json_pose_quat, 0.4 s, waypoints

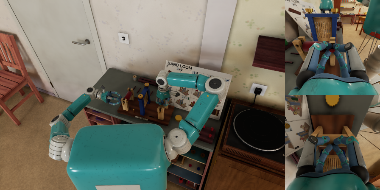R 430 -222 125, 1 0 -100, -41 91 0, 15, tips 0 -19 122, 13 0 118, 0 9 117, -8 0 117. L 483 60 118, -31 -95 -2, -68 20 71, 9, tips 0 10 121, 11 0 121, 0 -12 122, -11 0 122. Base. Camera -452 -182 1125, 69 7 -72, 1 -100 -8
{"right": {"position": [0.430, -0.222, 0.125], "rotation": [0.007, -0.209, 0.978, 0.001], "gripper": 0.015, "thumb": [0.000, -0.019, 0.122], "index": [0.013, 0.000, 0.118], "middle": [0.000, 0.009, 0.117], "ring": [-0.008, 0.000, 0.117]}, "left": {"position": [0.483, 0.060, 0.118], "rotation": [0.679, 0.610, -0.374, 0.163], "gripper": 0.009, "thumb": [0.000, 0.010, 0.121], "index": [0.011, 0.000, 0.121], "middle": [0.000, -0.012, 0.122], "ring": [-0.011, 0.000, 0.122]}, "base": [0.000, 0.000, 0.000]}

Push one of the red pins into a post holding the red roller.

{"right": {"position": [0.429, -0.221, 0.112], "rotation": [0.007, -0.217, 0.976, 0.003], "gripper": 0.012, "thumb": [0.000, -0.013, 0.120], "index": [0.013, 0.000, 0.120], "middle": [0.000, 0.012, 0.120], "ring": [-0.011, 0.000, 0.120]}, "left": {"position": [0.482, 0.058, 0.117], "rotation": [0.680, 0.609, -0.375, 0.161], "gripper": 0.016, "thumb": [0.000, 0.015, 0.121], "index": [0.015, 0.000, 0.121], "middle": [0.000, -0.016, 0.121], "ring": [-0.016, 0.000, 0.122]}, "base": [-0.001, 0.000, -0.001]}
